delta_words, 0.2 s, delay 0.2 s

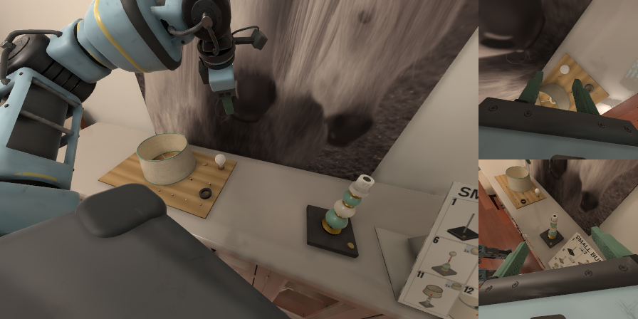R 414 37 20, -40 56 73, 71 -31 63, 110. L -29 163 431, 9 87 48, 11 47 -88, 52. Base. Head 35 41. Camera 504, 0 65 76, 100 0 0

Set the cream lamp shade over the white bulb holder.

R right 0 L left 62 away 38 tipaway 2 ccw 29 tipright 16
